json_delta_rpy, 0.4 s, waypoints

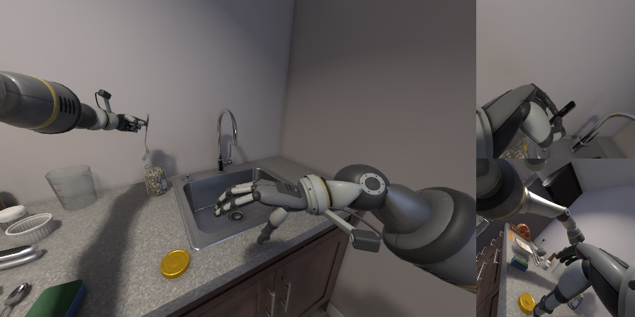R 488 87 192, -16 62 -77, -20 74 64, 81, tips 12 -9 104, 17 87 105, 3 87 106, -11 88 102, -24 86 87. L 776 549 309, 72 -62 -32, -65 -76 1, 0, tips 15 -29 91, 16 -46 91, 5 -37 54, -9 -35 48, -18 -35 43. Camera 279 27 395, 90 28 -34, 30 -96 0

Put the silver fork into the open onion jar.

{"right": {"position": {"x": -0.2, "y": 0.2, "z": -0.1}, "thumb": {"thumb_x": 0.1, "thumb_y": -0.7, "thumb_z": -0.4}, "index": {"index_x": 0.0, "index_y": 0.2, "index_z": -0.1}, "middle": {"middle_x": 0.0, "middle_y": 0.2, "middle_z": 0.0}, "ring": {"ring_x": 0.0, "ring_y": 0.2, "ring_z": 0.0}, "little": {"little_x": -0.2, "little_y": 0.8, "little_z": -0.4}}, "left": {"position": {"x": 32.4, "y": -4.1, "z": -2.2}, "rotation": {"roll": -0.4, "pitch": -0.5, "yaw": 3.2}, "thumb": {"thumb_x": 1.3, "thumb_y": -5.8, "thumb_z": -3.1}, "index": {"index_x": 0.4, "index_y": 3.1, "index_z": -1.3}, "middle": {"middle_x": 0.0, "middle_y": -0.1, "middle_z": 0.0}, "ring": {"ring_x": -0.2, "ring_y": -0.2, "ring_z": -0.1}, "little": {"little_x": 0.3, "little_y": 0.0, "little_z": -0.1}}}
